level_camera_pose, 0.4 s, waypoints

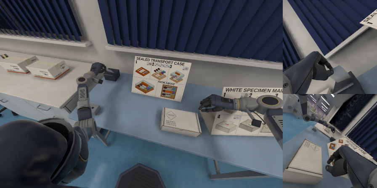R 352 459 312, -37 91 19, -80 -42 42, 0, tips 15 37 124, 16 56 125, 6 43 74, -10 40 66, -21 39 59. L -305 429 699, 21 58 79, -17 81 -56, 0, tips 15 -43 124, 16 -53 125, 6 -43 68, -9 -40 60, -21 -40 55. Base. Head 19 46. Camera 598, 0 73 69, 100 0 0
R588615328463591519420458542000t500500500i500500500m500500500r500500500l500500500 L424607425521558579483581444000t500500500i500500500m500500500r500500500l500500500 B500500500 E500500

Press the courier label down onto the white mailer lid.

L441599409520571567474570433000t501488495i502513495m500500496r500499497l500499497
